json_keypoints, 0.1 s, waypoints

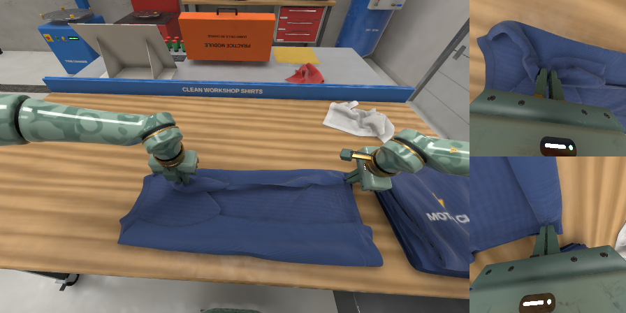R 506 -341 852, 32 0 -95, 95 -3 32, 2. L 467 171 870, 14 0 -99, 0 -100 0, 6. Base. Head 3 49. Camera 160 4 1332, 66 3 -75, 5 -100 0
{"right": {"points": [467.7, -340.8, 965.5, 495.3, -340.4, 848.2, 516.4, -341.1, 855.3]}, "left": {"points": [450.3, 171.2, 989.2, 466.8, 158.3, 870.3, 466.7, 184.6, 870.3]}, "base": [0.0, 0.0, 0.000], "head": [0.049, 0.850]}

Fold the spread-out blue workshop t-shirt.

{"right": {"points": [469.9, -339.7, 966.7, 498.9, -339.2, 849.8, 518.0, -339.7, 856.3]}, "left": {"points": [461.3, 171.7, 1007.1, 477.5, 158.7, 888.1, 477.4, 185.9, 888.2]}, "base": [0.2, 0.0, 0.000], "head": [0.056, 0.850]}
